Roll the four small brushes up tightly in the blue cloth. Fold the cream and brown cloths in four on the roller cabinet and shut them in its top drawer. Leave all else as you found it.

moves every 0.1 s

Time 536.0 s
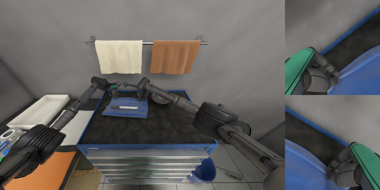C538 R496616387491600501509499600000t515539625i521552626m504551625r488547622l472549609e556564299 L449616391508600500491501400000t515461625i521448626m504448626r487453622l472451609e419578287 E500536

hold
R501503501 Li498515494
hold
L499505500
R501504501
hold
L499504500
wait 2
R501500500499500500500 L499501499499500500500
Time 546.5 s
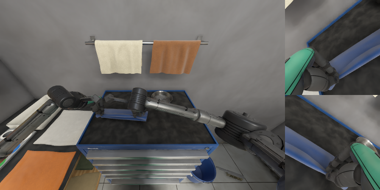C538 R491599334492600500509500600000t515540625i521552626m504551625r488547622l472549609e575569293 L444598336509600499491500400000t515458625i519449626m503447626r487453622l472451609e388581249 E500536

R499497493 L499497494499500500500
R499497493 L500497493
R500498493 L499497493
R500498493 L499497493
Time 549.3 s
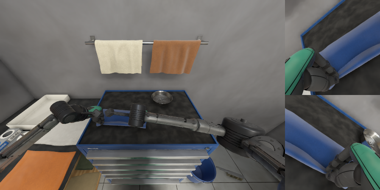C538 R491611329492600500509501600000t515540625i521552626m504551625r488547622l472549609e576574290 L443610330508600499490500400000t515458625i519449626m503447626r487453622l472451609e386582240 E500536

R500507502 L500508502
R501508502 L500508503
R501508502 L500508502
Re502498500
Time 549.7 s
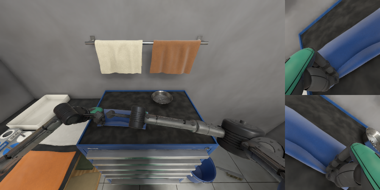C538 R491614330492600500509500600000t515540625i521552626m504551625r488547622l472549609e576575290 L444614331508600499490500400000t515458625i519449626m503447626r487453622l472451609e387583240 E500536

hold
L500500500
hold
hold
Rt503522491i499488495m500495497r500501500l500501500 Lt502480492i500511496m501507497r500499500l500499501
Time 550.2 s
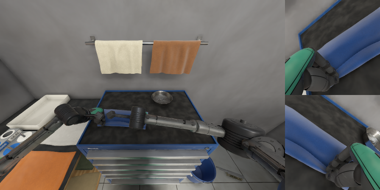C538 R491614330492600500509500600000t515540625i521552626m504551625r488547622l472549609e576574290 L444614331508600499490500400000t515458625i519449626m503447626r487453622l472451609e387584240 E500536

Rt501510496i500498498m500503499r499507500l498507501 Lt501493496i501502498m501499498r500493500l499494501
Rt501495499i500508500m500511500r500514500l499513501 Lt500508499i501490499m501491499r500486500l499485501
Rt500490499i500512500m500511500r500512500l500515500 Lt500513500i501488501m501489500r500488500l500484500
Rt500487500i500512500m500512501r501507499l501511500 Lt500513500i501486500m501489500r501493499l501489499
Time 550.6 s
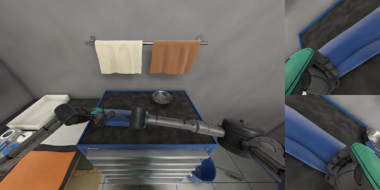C538 R491614330492600500509500600011t515534624i521561626m504561625r487560622l471563610e576574290 L444614331508600499490500400012t515466624i520441626m504439625r487440622l472436610e387584240 E500536

Rt500492500i500507499m500506500r500506500l501506499 Lt500508500i501491499m500495500r500494500l501495499
Rm500502500 Li500497499m500498500r500495500
Ri500499500
hold
hold
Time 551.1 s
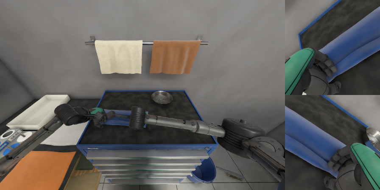C538 R491614330492600500509500600020t515529624i521564625m504565625r487564622l472567609e576574290 L444614331508600499490500400021t515471624i521436625m504435625r488435622l472433609e387584240 E500536

hold
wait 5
R500497499 L500497499
R500494498501499501500 L500493498500499499500
R500491497 L499491497
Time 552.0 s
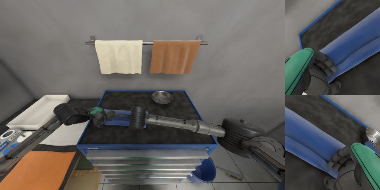C538 R491613329491600501509500600020t515529624i521564625m504565625r487564622l472567609e577574290 L444613331509600499491500400021t515471624i521436625m504435625r488435622l472433609e387583240 E500536

R500491497 L499491497
R499491498 L499491497
R499491498 L500491498
R500490499 L500490499
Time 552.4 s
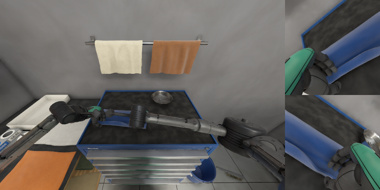C538 R490610328491600501509500600020t515529624i521564625m504565625r487564622l472567609e577573290 L443610330509600499491500400021t515471624i521436625m504435625r488435622l472433609e386582240 E500536

R501488500 L500489501
R500488502 L500488502
R500488502 L500487502
R500488503 L501486502
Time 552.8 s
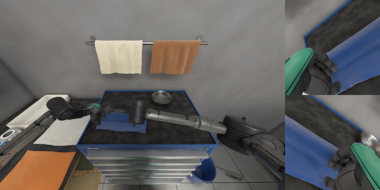C538 R490605329491600501508500600020t515529624i521564625m504565625r487564622l472567609e576572291 L443605330509600499491500400021t515471624i521436625m504435625r488435622l472433609e386581242 E500536

R501487503 L500487502
L500492502
R500497500
hold
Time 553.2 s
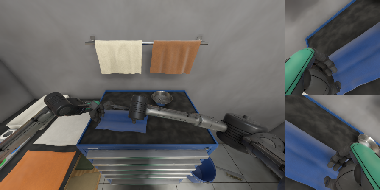C538 R491602330491600501508500600020t515529624i521564625m504565625r487564622l472567609e576571292 L443602331509600499491500400021t515471624i521436625m504435625r488435622l472433609e386581244 E500536

hold
hold
R500500504500499501500t500494500i500506500m500506500r500507500l500506500 L503500504500501499500t500506500i500493500m500494500r500493500l500493500
R499500508500498502500t500489500i500512500m500512500r500510500l500512500 L505500508500502498500t500512500i500488500m500488500r500490500l500488500
R499500511500497502500t500484500i500517500m500514500r500516500l500514500 L506500510499503498500t500516500i500483500m500483500r500484500l500484500
